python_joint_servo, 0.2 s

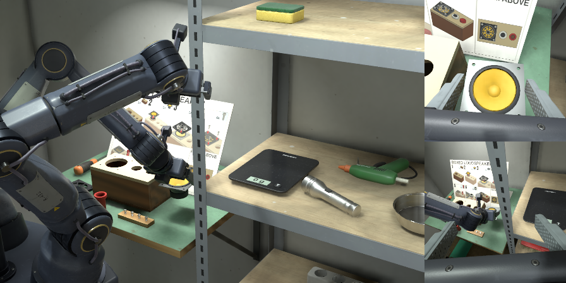R joints 5 -37 -10 105 23 70 128, 298 -284 480, 72 48 -50, 51 -86 -9, 110. L joints -36 56 5 96 -90 53 -61, 541 -50 108, 69 17 -70, 24 -97 0, 85. Torso joints 478. Base. Camera -610 -1095 876, 72 57 -39, 62 -79 -2
right.servo_j([0.089, -0.646, -0.177, 1.826, 0.406, 1.226, 2.233])
right.gripper.move(0.110)
left.servo_j([-0.635, 0.974, 0.096, 1.677, -1.562, 0.920, -1.057])
left.gripper.move(0.085)
torso.move(0.478)
base.move(0.000, 0.000, 0.000)

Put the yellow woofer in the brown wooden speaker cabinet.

left.servo_j([-0.632, 0.849, 0.130, 1.682, -1.467, 0.948, -1.212])
left.gripper.move(0.074)
